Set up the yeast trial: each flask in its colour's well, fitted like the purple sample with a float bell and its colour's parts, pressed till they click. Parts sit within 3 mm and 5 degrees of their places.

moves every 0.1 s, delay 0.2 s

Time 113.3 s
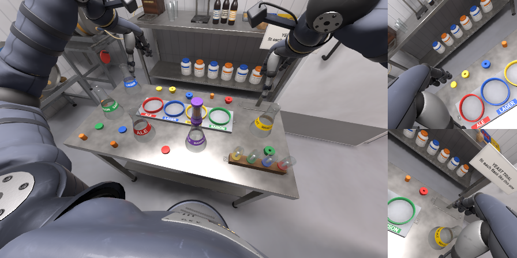C554 R557557337500600500530500595096t515488623i521606624m504606625r487607622l472604602e617531274 L457556367500600500470500405096t515512623i521394624m504394625r487393622l472396602e391553312 E517554

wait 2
Li501500500r500511501l500502501
Li502500500m501500500r500542494l502524507
Li502500500m502500500r502563467l506554496
Lr503550448l507561468
Ll505538455
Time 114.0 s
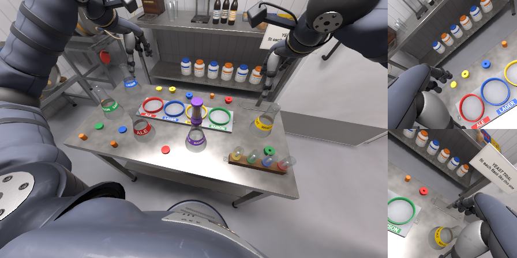C554 R557557337500600500530500595096t515488623i521606624m504606625r487607622l472604602e617531274 L457556367500600500470500405096t515512623i522395624m504394625r487411622l472403606e391553312 E517554

Ll501511465
Ll500500486
Lt500499500i501502501m500501500r500499495l500499494
L498504496500501500500t500491501i501512501m500509500
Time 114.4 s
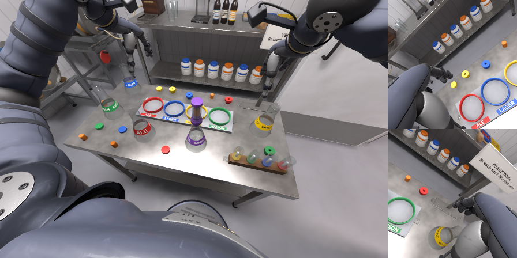C554 R557557337500600500530500595096t515488623i521606624m504606625r487607622l472604602e617531274 L457556367500600500470500405096t515512623i523394624m506394625r490461571l478462564e391553312 E517554

L495509491500503500500t500489501i500514501m500512500
L489518483500505500500t500486501i500511500m500512500l500499499
L484527476500507500500t500488500i500510499m500512500
L481534470500507500500t500494500i500504500m500510500
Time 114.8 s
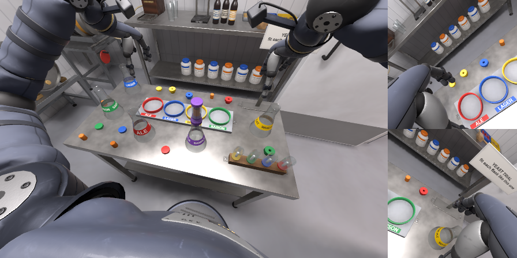C554 R557557337500600500530500595096t515488623i521606624m504606625r487607622l472604602e617531274 L455558364500600500467500406082t515503624i524408626m506404625r490460566l479461560e389553309 E517554

L480537467500507500500t500494500i500505500m500505500
L480536467500507500500t500494500i500503500
L481534469500507499500t501482499i499509500m500506499r500500498l501500498
L485528475499506499500t500494500i500503500m500504500r500500499l501500500
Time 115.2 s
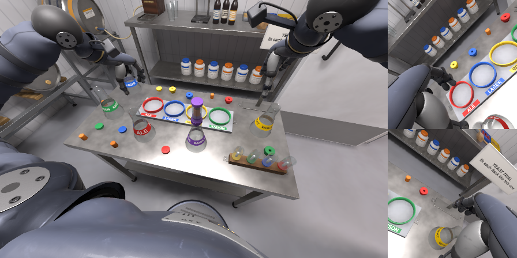C554 R557557337500600500530500595096t515488623i521606624m504606625r487607622l472604602e617531274 L448571354500600500459500409064t515494624i524414625m506414625r490459566l478461559e376551289 E517554

L490521483499505500500t500504500i500498500m501500500r500500501
L495513492500503500500r500500501l500500501
L498506498m500498500
hold
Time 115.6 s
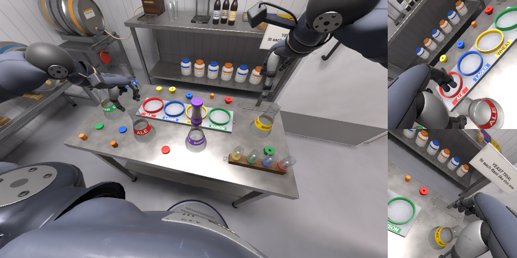C554 R557557337500600500530500595096t515488623i521606624m504606625r487607622l472604602e617531274 L441584343500600500450500413055t515487624i524417625m506417625r490460566l479461559e369540269 E517554

L500500500
hold
L500506501
L499515503t500498500i500501500m500501500
L499521503t500496500i500502500
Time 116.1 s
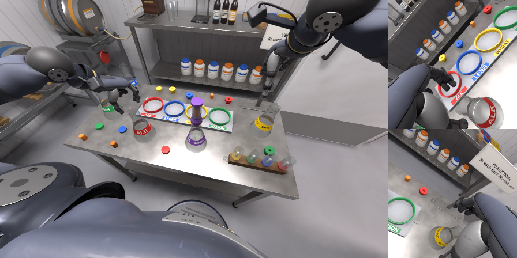C554 R557557337500600500530500595096t515488623i521606624m504606625r487607622l472604602e617531274 L441585342500600500450500414059t515490624i524416625m506416625r490460566l479461559e369539267 E517554

L499524502t500490500i500505500m500504500r500500498l500500499
L500521500t500492500i500508500m500508500r499500500l500500501
L500516500t500489500i500512500m500512500
L500509500t500490500i500512500m500512500r500500501l500500501
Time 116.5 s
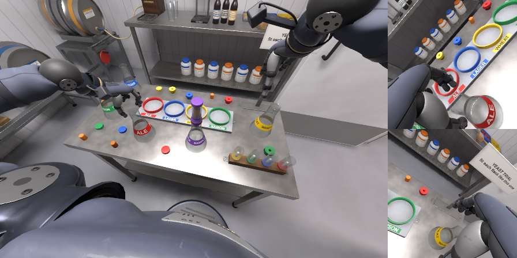C554 R557557337500600500530500595096t515488623i521606624m504606625r487607622l472604602e617531274 L441593343500600500450500413053t515486624i524418625m506417625r490459566l479461559e369539268 E517554

Lt500497500i500505500m500502500
Lt500495499i500500499m500501499r500500499l500500499
L500501499t501486496i499503498m500505497r500500497l501500497
Lt502480494i499508498m500509497
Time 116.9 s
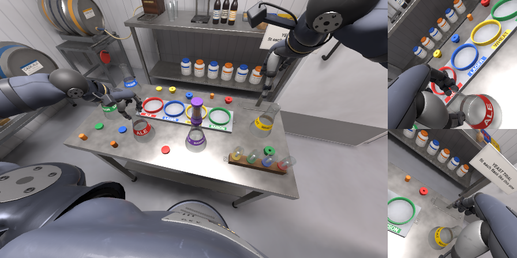C554 R557557337500600500530500595096t515488623i521606624m504606625r487607622l472604602e617531274 L441597343500600500450500413036t515479625i524429626m506427626r490460566l478461560e369539269 E517554

Lr500500497l501499497
Lt501480495i499511498m500512497r500500497l501500497
L500495501l501500498
L500486501r500500497l500500498
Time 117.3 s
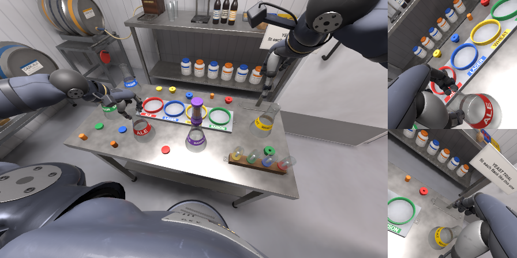C554 R557557337500600500530500595096t515488623i521606624m504606625r487607622l472604602e617531274 L441597343500600500450500413034t516476624i524428625m506426625r490460563l479461557e369539269 E517554

L500475507l500500498
L500467516
L500466528499498500500r500499497l500499498
L500471538499496500500
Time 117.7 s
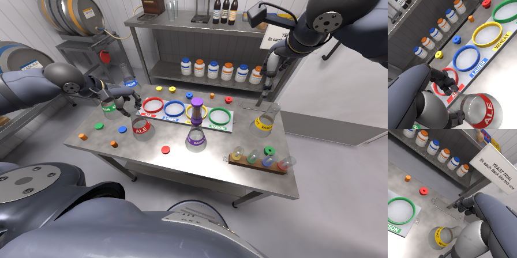C554 R557557337500600500530500595096t515488623i521606624m504606625r487607622l472604602e617531274 L441592344500600500450500413034t516477624i524429625m506427625r490460560l479460554e369539269 E517554

L501478546500495500500
L502484549501494500500
L504491550500493501500r500499499l500499499e522521547
L505497550500492501500e524518542
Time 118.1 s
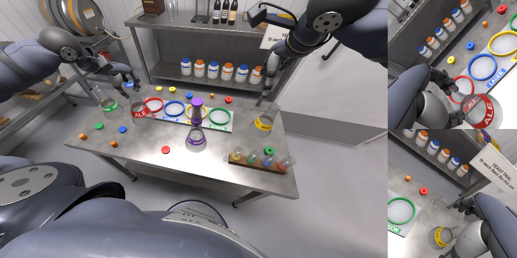C554 R557557337500600500530500595096t515488623i521606624m504606625r487607622l472604602e617531274 L441580359500600499454499411034t515477624i524429625m506427625r490459557l478459552e373549284 E517554

L506504548501493501500
L506511543501494500500r499499499
L504512534501495500500
L502511524
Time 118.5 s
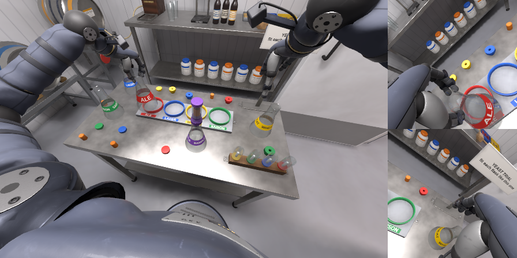C554 R557557337500600500530500595096t515488623i521606624m504606625r487607622l472604602e617531274 L443579380500600499463499407034t515477624i524429625m506427625r490458556l478458551e383558302 E517554

L501507513
L500503504
hold
hold
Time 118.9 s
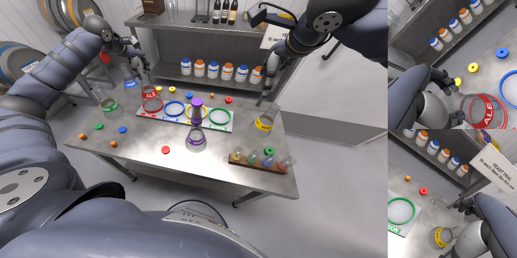C554 R557557337500600500530500595096t515488623i521606624m504606625r487607622l472604602e617531274 L444583391500600499467499406034t515477624i524429625m506427625r490458556l478458551e390561309 E517554

L500500500
L499506501501500501500
L498512501
L498514500
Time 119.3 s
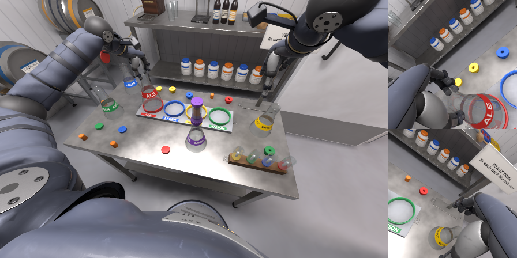C554 R557557337500600500530500595096t515488623i521606624m504606625r487607622l472604602e617531274 L444584392500600499467499405034t515477624i524429625m506427625r490458556l478458551e390561309 E517554

L499512500
L501511499
L502509498
L501508498
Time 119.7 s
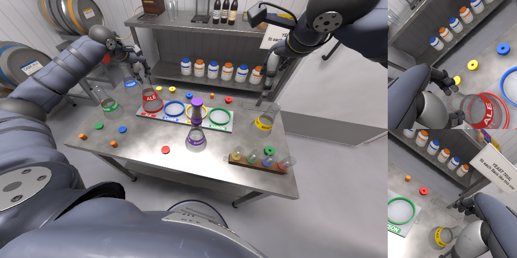C554 R557557337500600500530500595096t515488623i521606624m504606625r487607622l472604602e617531274 L443589392499600500467500405034t515477624i524429625m506427625r490458556l478458551e389562308 E517554

L500507498t501484496i499507499m500508498
Lt500495499i500502500m500503500
L499504500t500501500i500499500m500499500
Lt500502500i500498500m500498500
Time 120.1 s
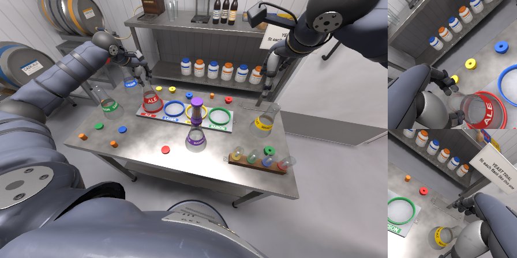C554 R557557337500600500530500595096t515488623i521606624m504606625r487607622l472604602e617531274 L444592392499600501467500406034t515477624i524429625m506427625r490458556l478458551e388563307 E517554

Lt500503500i500497500m500497500
Lt500504500i500497500m500496500
Lt500503500m500498500
Lt500503500m500500499r500500503l501502502
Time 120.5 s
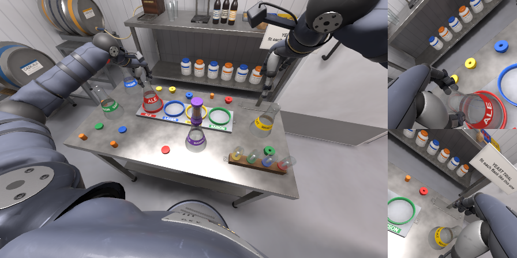C554 R557557337500600500530500595096t515488623i521606624m504606625r487607622l472604602e617531274 L444593392499600500467500406039t515479624i524426625m506424625r490458556l478458551e388563307 E517554

Li500499500m500501500r500501504l501503503
Lr500502507l500502505
Li500499500
Lr500500504l500500503
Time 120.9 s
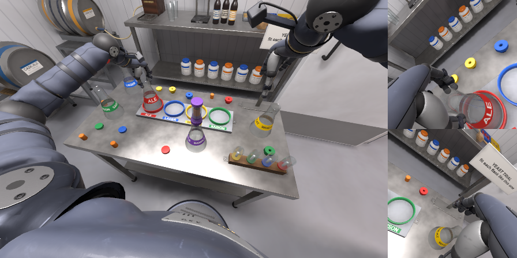C554 R557557337500600500530500595096t515488623i521606624m504606625r487607622l472604602e617531274 L444593392499600500467500405044t515483624i524424625m506423625r490458558l479460553e388563307 E517554

Lr500500502
L501498500t500505500i500496500m500496500r500500502l501500502
L500490500t500506500i500495500m500495500
L500479500r500500502l501500502
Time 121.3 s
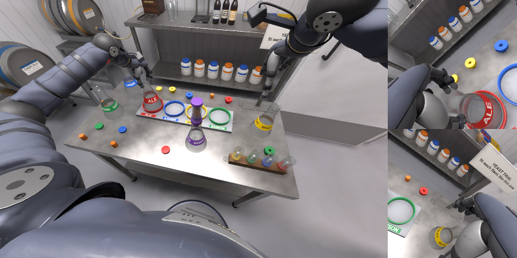C554 R557557337500600500530500595096t515488623i521606624m504606625r487607622l472604602e617531274 L444593392499600500467500405045t515483624i524423625m506423625r490459564l478461557e388563307 E517554

L500464500
L500454499
L501447499
L501444500
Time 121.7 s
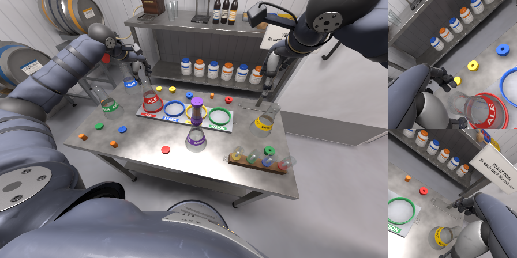C554 R557557337500600500530500595096t515488623i521606624m504606625r487607622l472604602e617531274 L444585392499600500467500405055t515489624i524419625m506418625r490459566l479461559e389562309 E517554

L500443500e513479515
L500443500
L500443499
L500444499
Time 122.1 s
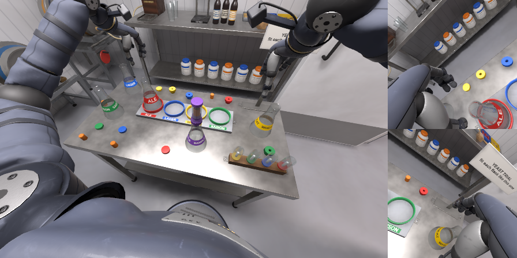C554 R557557337500600500530500595096t515488623i521606624m504606625r487607622l472604602e617531274 L444562392500600500467500405056t515489624i524418625m506418625r490459566l479461559e394555315 E517554

L500445500
L500447500
L501456499
L500468499
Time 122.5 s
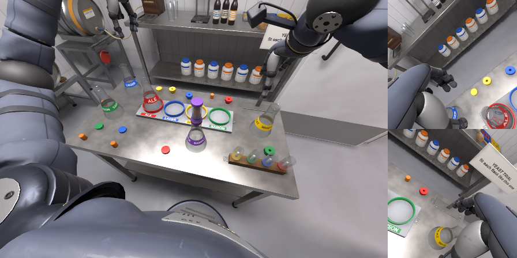C554 R557557337500600500530500595096t515488623i521606624m504606625r487607622l472604602e617531274 L444538391500600500467500406056t515489624i524418625m506418625r490459566l479461559e403544321 E517554

L500483500
hold
hold
hold
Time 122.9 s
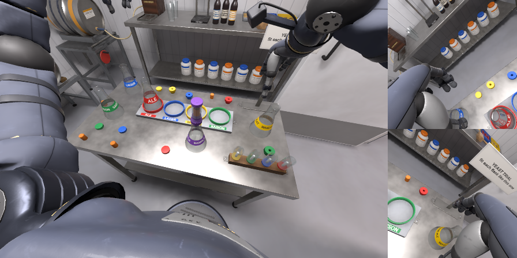C554 R557557337500600500530500595096t515488623i521606624m504606625r487607622l472604602e617531274 L444524391500600500467500406056t515489624i524418625m506418625r490459566l479461559e409535324 E517554

hold
B500500494
B500500485
B500500473
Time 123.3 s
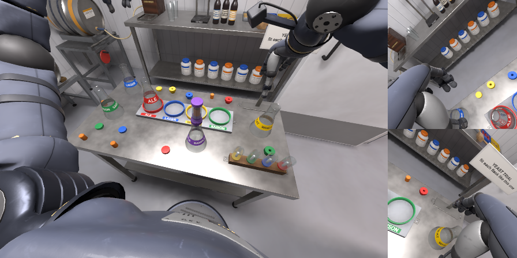C554 R557557337500600500530500595096t515488623i521606624m504606625r487607622l472604602e617531274 L444523391499600500467500406056t515489624i524418625m506418625r490459566l479461559e409535324 E517554

R502500499 B500500462
L503499500 B500500452
R502500499 B500500444
B500500437
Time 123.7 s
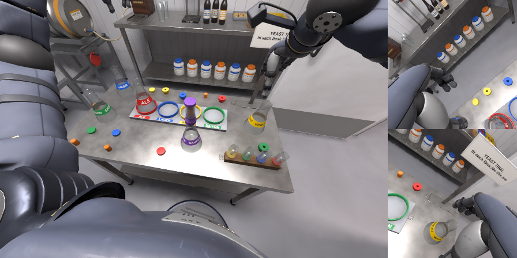C554 R557557337500600500530500595096t515488623i521606624m504606625r487607622l472604602e617531274 L444524391500600500467500405056t515489624i524418625m506418625r490459566l479461559e410535324 E517554

L501500500 B500500430
R501500499 B500500425
B500500421
B500500420
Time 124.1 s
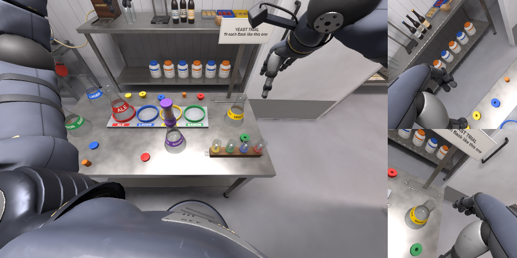C554 R557557337500600500530500595096t515488623i521606624m504606625r487607622l472604602e617531273 L444524392499600500467500406056t515489624i524418625m506418625r490459566l479461559e410535324 E517554

L501499499 B500500419
B500500420
B500500423
B500500428
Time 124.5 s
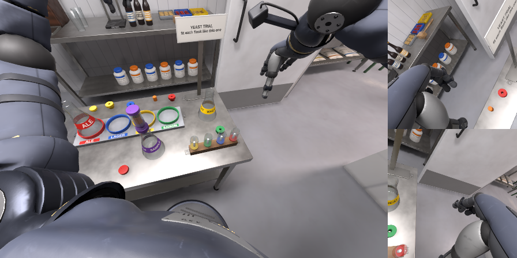C554 R557557337500600500530500595096t515488623i521606624m504606625r487607622l472604602e617531273 L444524392499600500467500406056t515489624i524418625m506418625r490459566l479461559e410535324 E517554

B500500434
L499500499 B500500441
R499499500 B500500449
L498500499 B500500458
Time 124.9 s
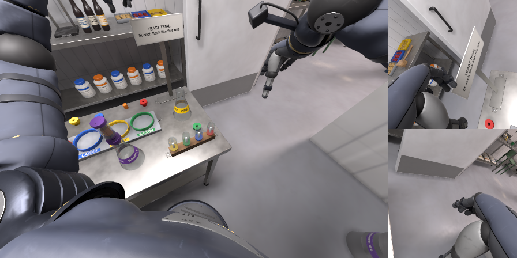C554 R557557337500600500530500595096t515488623i521606624m504606625r487607622l472604602e617531273 L444523392499600500467500406056t515489624i524418625m506418625r490459566l479461559e410535324 E517554

B500500469
R499500500 L498500500 B500500480
R498500500 L498500500 B500500491
L497500499
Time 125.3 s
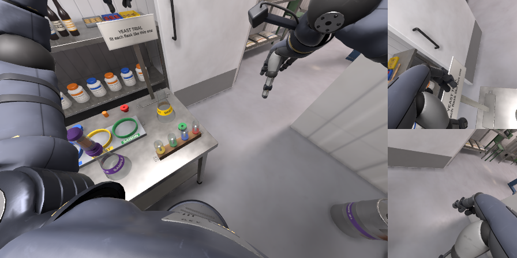C554 R557557337500600500530500595096t515488623i521606624m504606625r487607622l472604602e617531273 L444523391499600500467500405056t515489624i524418625m506418625r490459566l479461559e409535324 E517554

hold
hold
R500500500 L501500500
hold
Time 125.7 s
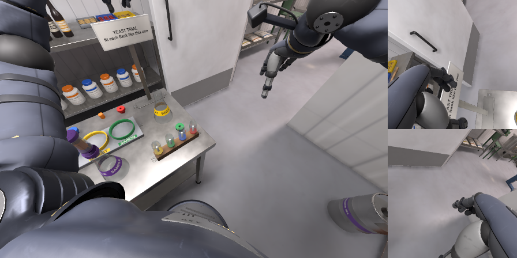C554 R557557337500600500530500595096t515488623i521606624m504606625r487607622l472604602e617531274 L444523391499600500467500405056t515489624i524418625m506418625r490459566l479461559e409535324 E517554

hold
hold
E505499
E524495
E554488
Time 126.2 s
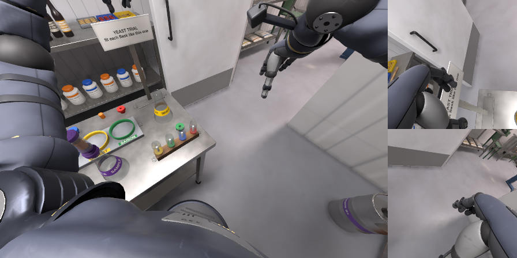C554 R557557337500600500530500595096t515488623i521606624m504606625r487607622l472604602e617531274 L444524391499600500467500405056t515489624i524418625m506418625r490459566l479461559e409535324 E517554

E588480
E617474
E636470
E640469
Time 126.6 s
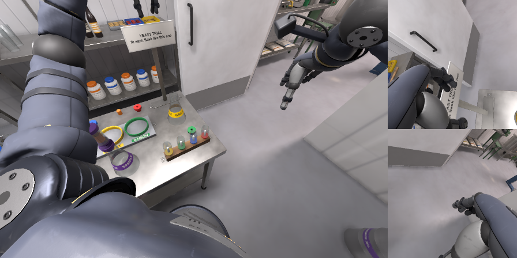C551 R575558325500600500547500588096t515488623i521606624m504606625r487607622l472604602e622532252 L473524399499600500451500413056t515489624i524418625m506418625r490459566l479461559e427536339 E527551

E630471
E606476
E571484
hold
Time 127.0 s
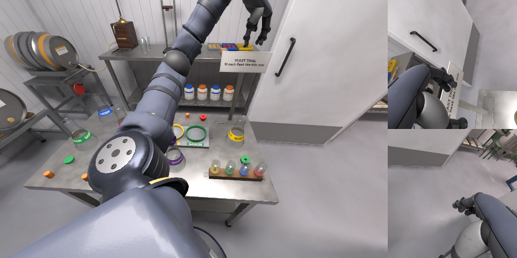C544 R614560269500600500587500549096t515488623i521606624m504606625r487607622l472604602e614534181 L569527386500600501411500454056t515489624i524418625m506418625r490459566l479461559e497538360 E560544

hold
hold
hold
hold
